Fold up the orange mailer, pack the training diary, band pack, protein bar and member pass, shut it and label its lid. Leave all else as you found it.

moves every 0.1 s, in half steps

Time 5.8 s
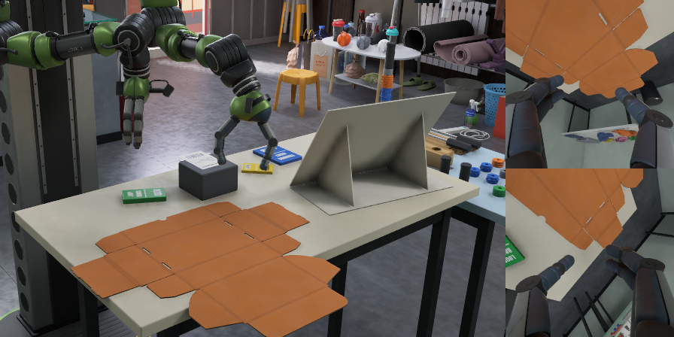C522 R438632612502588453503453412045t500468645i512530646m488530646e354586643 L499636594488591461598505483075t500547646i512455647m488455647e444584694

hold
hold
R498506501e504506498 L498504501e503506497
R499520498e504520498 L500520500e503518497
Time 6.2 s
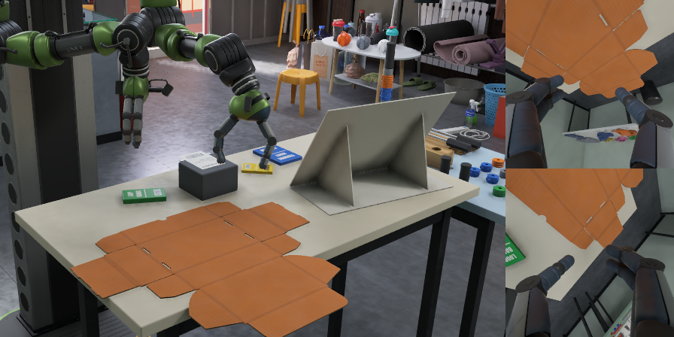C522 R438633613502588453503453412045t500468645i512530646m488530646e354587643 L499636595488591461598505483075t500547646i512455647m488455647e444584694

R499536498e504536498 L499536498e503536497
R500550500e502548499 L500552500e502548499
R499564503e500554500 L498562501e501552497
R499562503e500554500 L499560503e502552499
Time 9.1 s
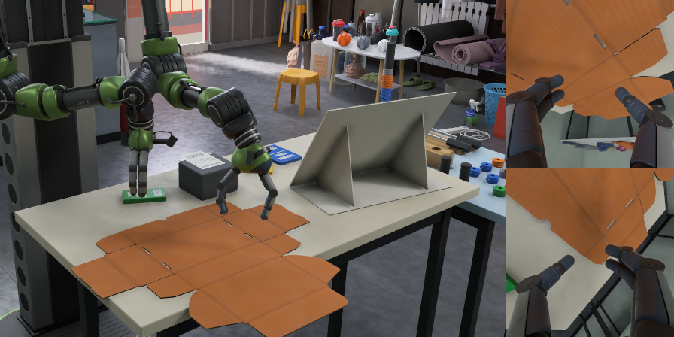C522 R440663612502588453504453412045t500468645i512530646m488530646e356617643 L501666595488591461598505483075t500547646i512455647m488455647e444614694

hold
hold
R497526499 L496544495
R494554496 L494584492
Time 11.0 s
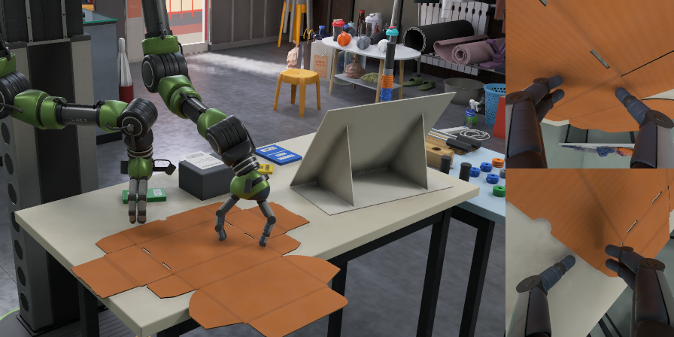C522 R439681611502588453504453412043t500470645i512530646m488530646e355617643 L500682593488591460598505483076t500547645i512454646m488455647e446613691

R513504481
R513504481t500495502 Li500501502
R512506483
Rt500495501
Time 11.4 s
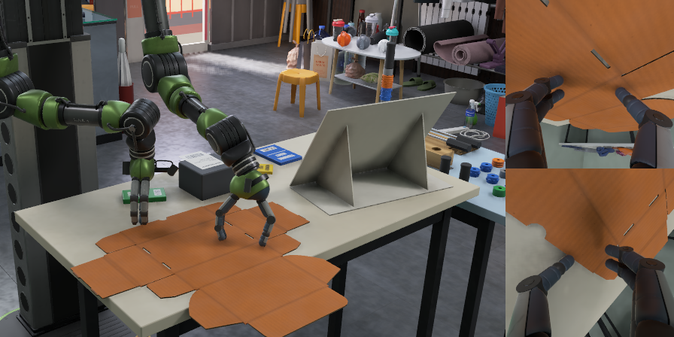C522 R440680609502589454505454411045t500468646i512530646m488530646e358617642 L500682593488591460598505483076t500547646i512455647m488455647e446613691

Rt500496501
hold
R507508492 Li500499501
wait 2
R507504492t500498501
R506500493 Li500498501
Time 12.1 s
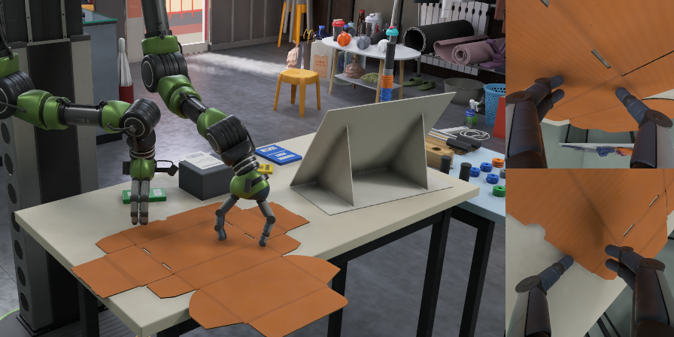C522 R441680609502589454505454411046t500467646i512530646m488530646e358617642 L500682593488591460598505483076t500547646i512455647m488455647e446613691

R506496495
R505492496t500499501 Lt500501500
R506484495
R506474495t500502500
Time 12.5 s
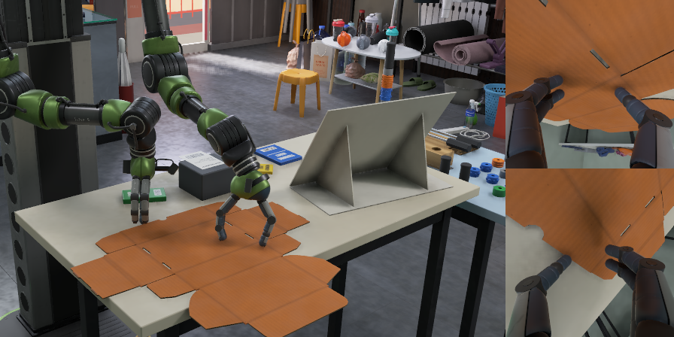C522 R441679609502589454505454412049t500464647i512530646m488530646e358617642 L501682593488591460598505483075t500546646i512454647m488455647e446614691

R509462491t500504499 Lt500502500
R512454488t500506499
R516452482t500505499
R517452479t500502499
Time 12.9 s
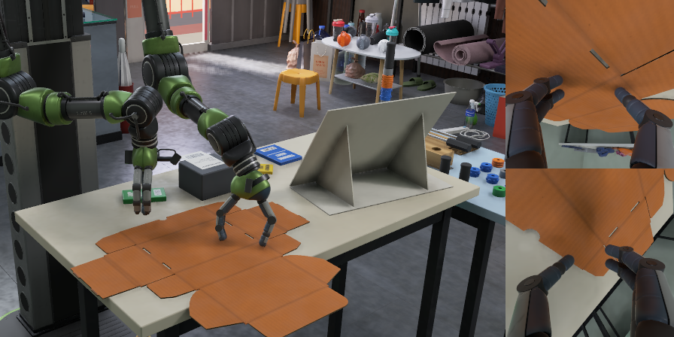C522 R443672607502588453504453412045t500468646i512530646m488530646e359617641 L501682593488591460598505483075t500546646i512453647m488455647e446613691

R522456475 Lt500503500
R521462473 Li500500501
R515476480 Li500500501
Li500500501
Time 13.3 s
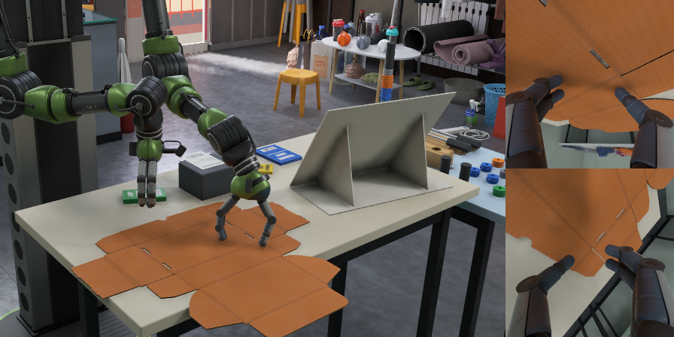C522 R446665603502588453504453412044t500469645i512530646m488530646e364616639 L501682593488591460598505483075t500546645i512454647m488455647e446613691

L495518504i500500501
R500498500 Li500500501
Lt500503500i500500501
R497504503 Li500500501
R486524517 Lt500503500i500500501
R472548535 Li500500501
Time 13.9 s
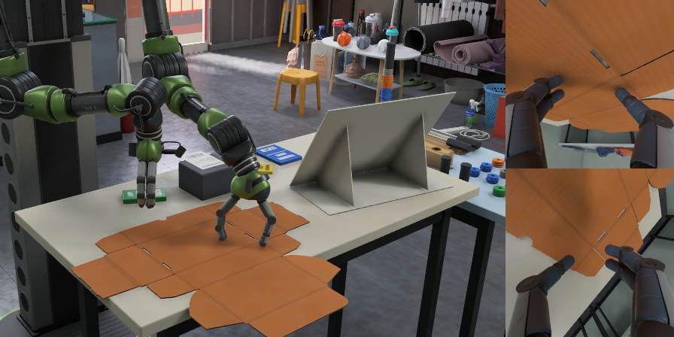C522 R446666603502588453504453412044t500469645i512530646m488530646e363616640 L501682593488591460598505483076t500547645i512454647m488455647e446613691

R460564547 Lt500504500i500500501
R458568548 Li500501500
R469558534 Li500500501
R486546517 Li500499500
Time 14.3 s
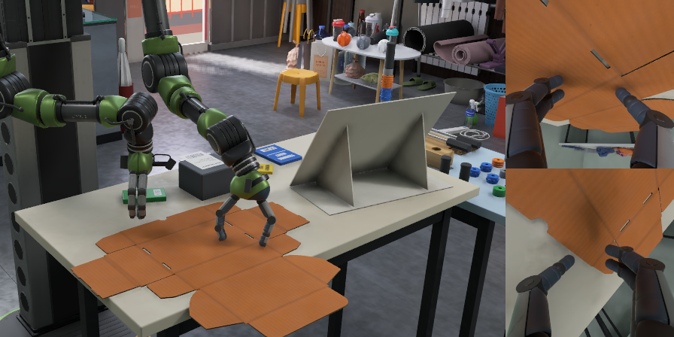C522 R439678611502588453504453412044t500469645i512530646m488530646e356617643 L500682593488591460598505483076t500547645i512454646m488455647e446614691

R498532505 Li500500501
R501522502
Li500499501
Rt500498501 Lt500503501
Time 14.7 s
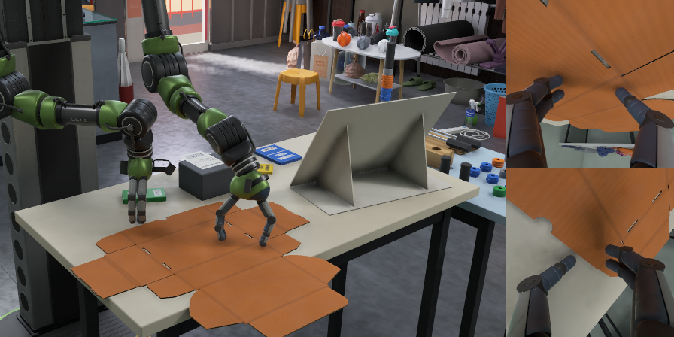C522 R439681612502588453504453412042t500472645i512530646m488530646e355617643 L500682593488591460598505483076t500547645i512454646m488455647e446613691

hold
Rt500496501
Rt500495501
Rt500494501
R502504495
R505504491t500493501
R510504484t500493502
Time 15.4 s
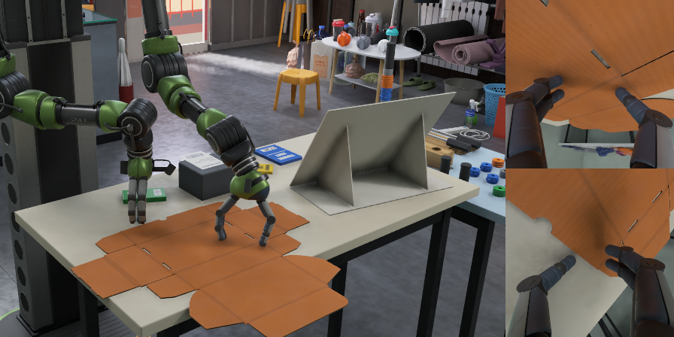C522 R439681611502588453504453412043t500470645i512530646m488530646e355617643 L500682593489591460598505483076t500547646i512454646m488455647e446614691

R515504480t500493502 Lt500503500
R515504480t500493502
R510506484
Li500499502
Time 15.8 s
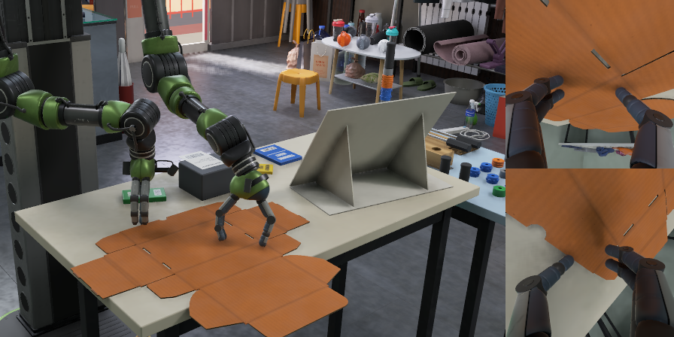C522 R441680609502589454504454411045t500468646i512530646m488530646e358617642 L500682593489591460598505483076t500547646i512454646m488455647e446613691

R507508490
Li500498502
Rt500497501
Li500497501
R506508493 Lt500502500
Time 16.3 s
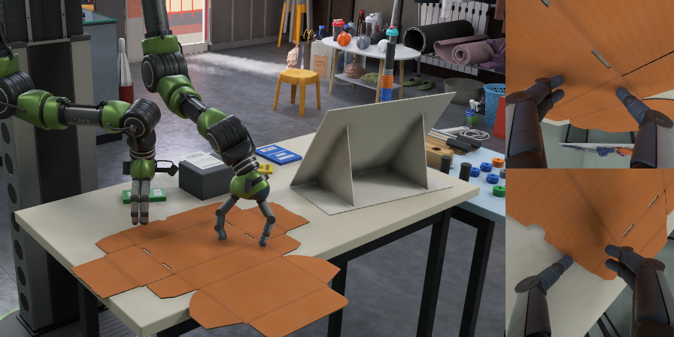C522 R441680609502589454505454411047t500467646i512530646m488530646e358617642 L500682593488591460598505483076t500548646i512455647m488455647e446613691

R506504493t500498501
R506500493 Lt500501500i500496501
R506498493t500499501
R505494496t500500501
R506484495 Li500497501
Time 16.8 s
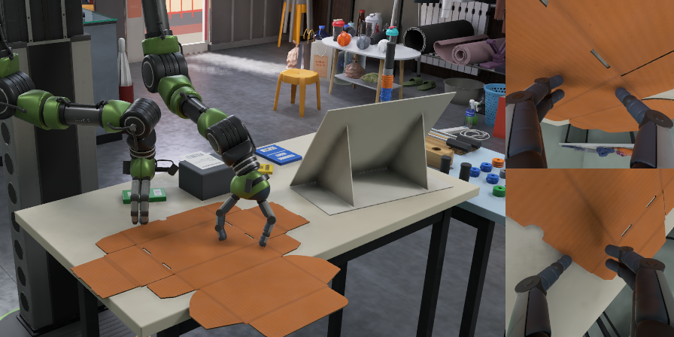C522 R441679608502589454505454412049t500464647i512530646m488530646e358617642 L500682593488591460598505483076t500547646i512454647m488455647e446613691

R506474495t500503500 Lt500502500i500497501
R509462491t500504499 Li500497500
R514456487t500506499
R520452480
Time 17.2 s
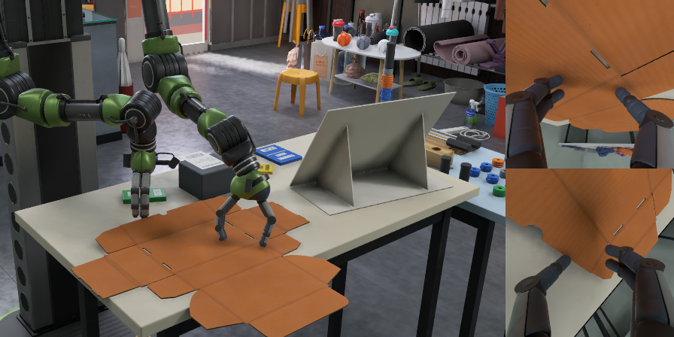C522 R441674607501588453505453412050t500463647i512530646m488530646e359617641 L501682593488591460598505483076t500547645i512454646m488455647e446614691

R524448476t500508498
R527450472t500509498
R526458471t500509498
R521472477t500508498 Li500496501
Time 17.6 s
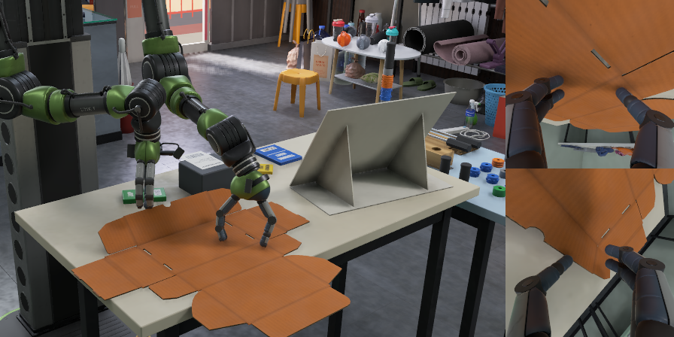C522 R445666603502588453505453412047t500467645i512530646m488530646e363616640 L501682593489591460598505483076t500548645i512455646m488455647e446613691

Rt500508498
hold
Rt500507499 Lt500501500i500496501
hold
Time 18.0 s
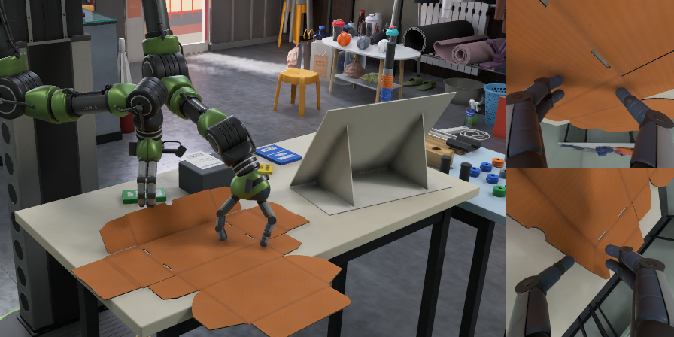C522 R446665603502588453505453412044t500469645i512530646m488530646e364616639 L501682593489591460598505483076t500548645i512454646m488455647e446613691

R501496497t500506500
R489490509499500498500 Li500495501
R474492525499498498500 Lt500500501
R460532542
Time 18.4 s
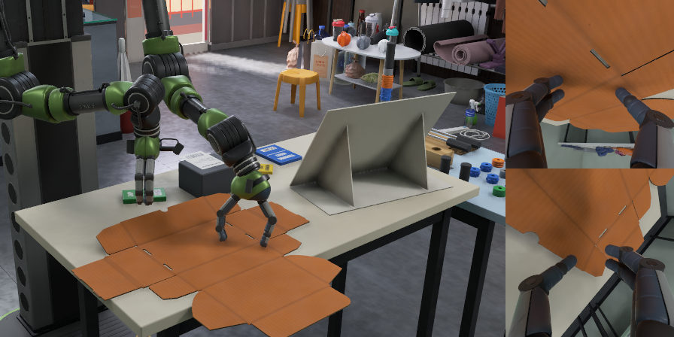C522 R444665605503588453505453412040t500473645i512530646m488530646e362616640 L501682593489591460598505483076t500547645i512454646m488455647e446613691

R456580548t500498500
R469598534t500495500
R490582511
R511544486
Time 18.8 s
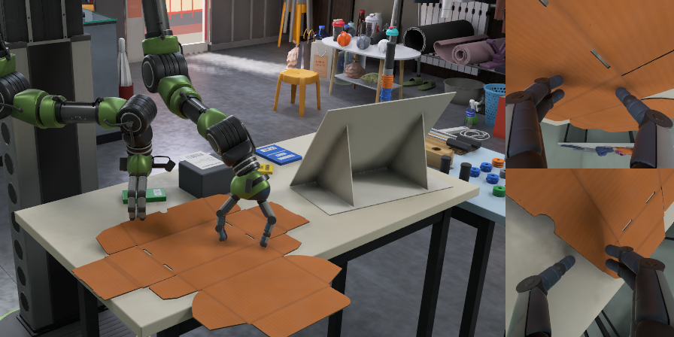C522 R439679610503588453505453412044t500469645i512530646m488530646e355617643 L501682593489591460599505483076t500547646i512454647m488455647e446613691

R523512474500496500500
R527484472500482500500
R527470477502464499500
R524462480502452499500 Lt500501500
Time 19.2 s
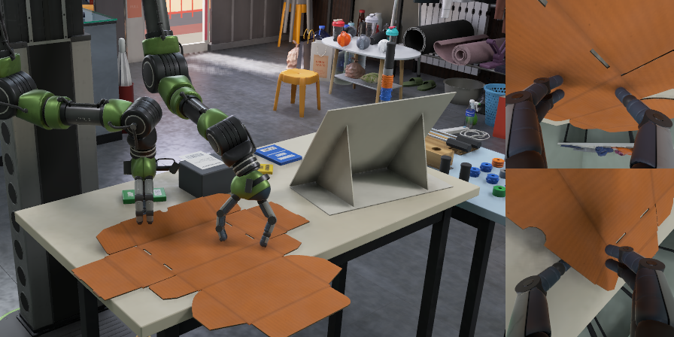C522 R444677605509588454516453413045t500468645i512530646m488530646e359617641 L501682593489591460599505484076t500547646i512454647m488455647e446613691

R527460481499448498500t500500501
R529454476493450494500
R533452472485454491500
R538454463488458492500t500503500
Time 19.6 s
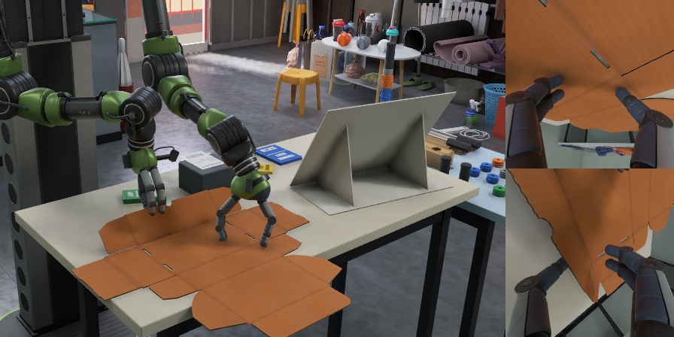C522 R449670601525586455539449423049t500465646i512530646m488530646e360617640 L501682593489591460598505483076t500547646i512454647m488455647e446613691

R546462455494462496500
R551474448501462502500t500506499
R554488445502462504500t500507499
R555504447502462504500t500508498
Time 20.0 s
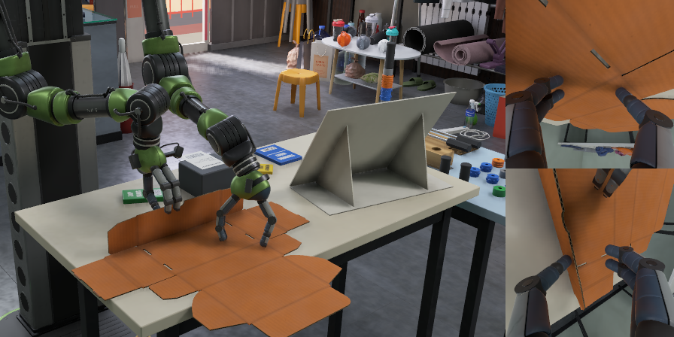C522 R458666593534586462556449434048t500465646i512530646m488530646e368615636 L501682593489591460598505483076t500547646i512454647m488455647e446613691

R554516449501462502500 Lt500500499
R549528453499462503500t500508498 Li500495501
R543534459498464501500t500507499
R529528472498474501500t500507499
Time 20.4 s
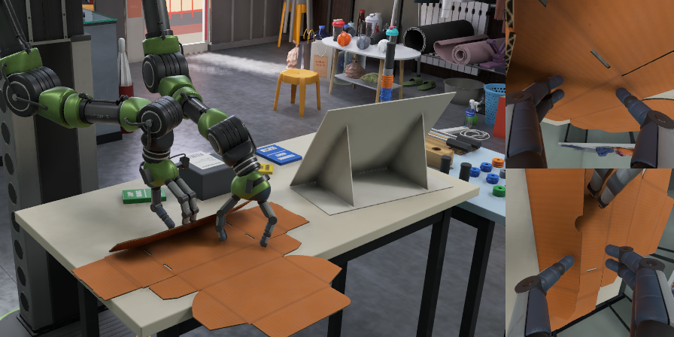C522 R465670586540587471570451448044t500469644i512530646m488530646e377611631 L501682593488591460598506483077t500548644i512454647m488455647e446613690

Rt500506500 Lt500499501
hold
R507510492t500504501 Li500493501
Rt500503501
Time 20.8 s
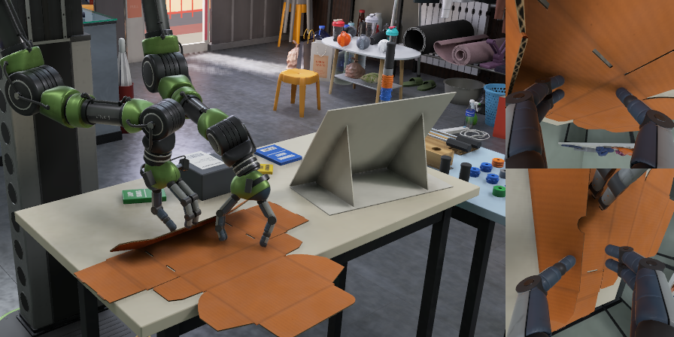C522 R466671586540587473572451451043t500470645i512530646m488530646e379610629 L501682593488591460598505483076t500548645i512456647m488455647e446613690

Lt500498501i500492501
Rt500502501
R505508496498502496500t500505501i500496500m500496500 L494516507i500492500
R494496505498514495500t500503500i500498500m500498500 L494500507i500492500
R480482518498526495500t500511498i500492499m500492499 L494480507t500498500
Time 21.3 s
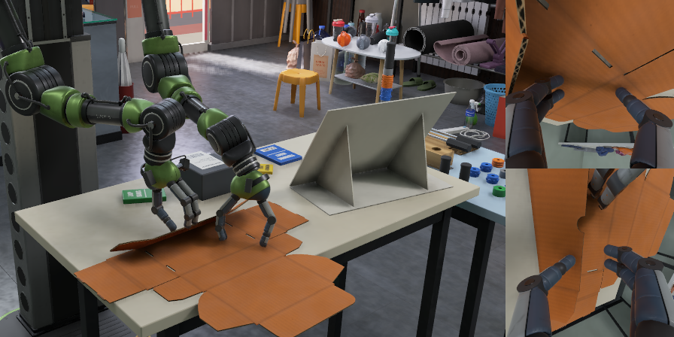C522 R466670586540587472571451449040t500471645i512528646m488528646e379611630 L500682593488591460598505483078t500548646i512452647m488455647e446613691

R466472535498536495500t500520494i500485496m500485496 L496458506i500494500
R453470547498538495500t500521492i500483495m500483495 L497442503t500496500i500503500m500503500
R446480555498540495500t500492503i500504502m500504502 L495452504t500490499i500511499m500509499
R443490552498536495500t500483506 Lt500502500i500501500m500499500
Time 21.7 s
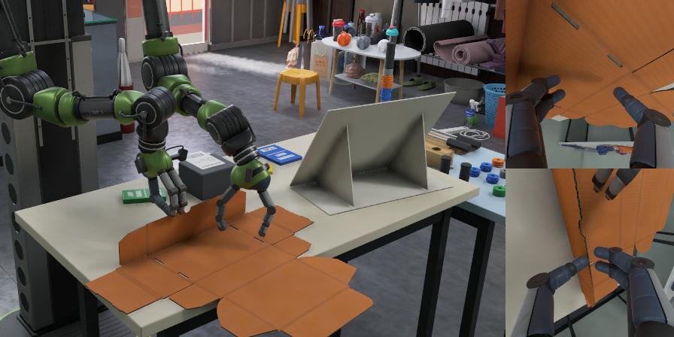C522 R459666592535586463557449436011t500487641i512515644m488515644e370614635 L500675594488591461598505483071t500543646i512452647m488458647e445614693

R435494536498526496500t500485505 Lt500503500i500501500m500498500
R435492521504512498500 Lt500506500i500499500m500495500
R462488522524492496500i500502500m500502500 Li500502500
R496486535549476491500 Lm500498500
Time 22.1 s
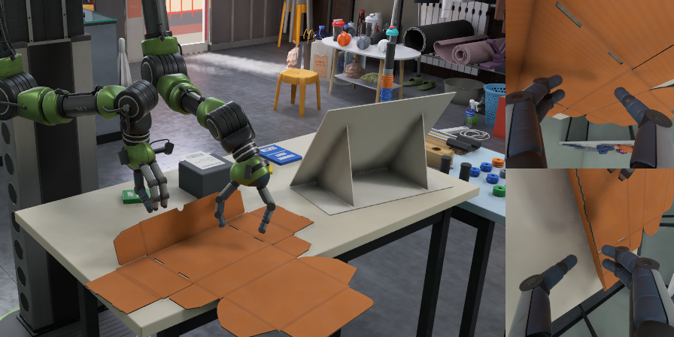C522 R449664597533586462550450429036t500473646i512526647m488526647e360617639 L500674594488591461598505483075t500546646i512453647m488455647e445614693

R518486540554472489500
R517490527538482492500
R508496514
hold
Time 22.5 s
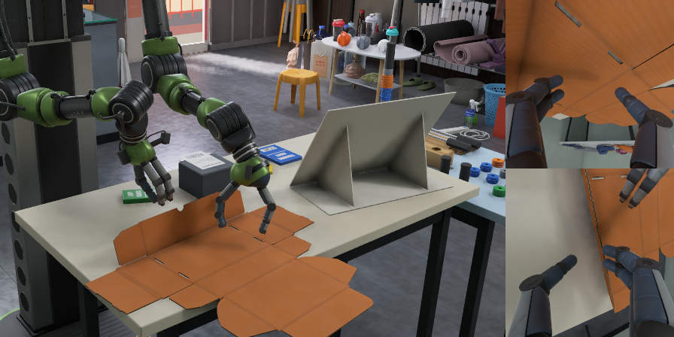C522 R452663603540591488556465425037t500473646i512526647m488526647e363616636 L500674594488591461598505483076t500547646i512454647m488454647e445614693

hold
hold
hold
hold
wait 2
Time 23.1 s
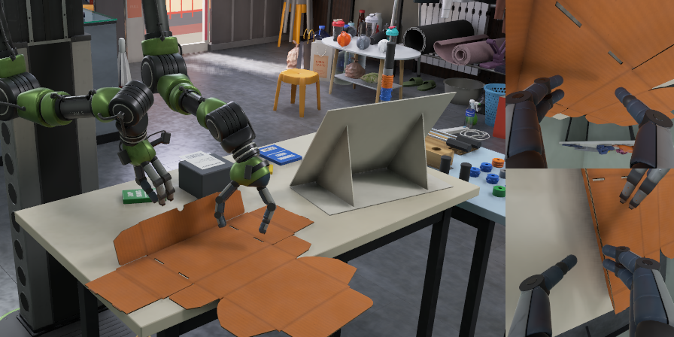C522 R452663603540591488556465425037t500473646i512526647m488526647e363616636 L500674594488591461598505483076t500547646i512454647m488454647e445614693

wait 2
R503498492486496493500
R510496484473492488500
R514494478462488484500
R514494478459488483500
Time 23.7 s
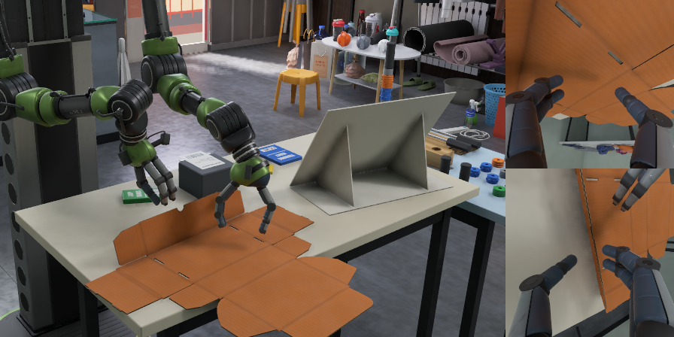C522 R454662600546587479557454432037t500473646i512526647m488526647e361616638 L500674594488591461598505483076t500547646i512454647m488454647e445614693

R509496485471492489500
R503496492484496494500
R499498498
hold
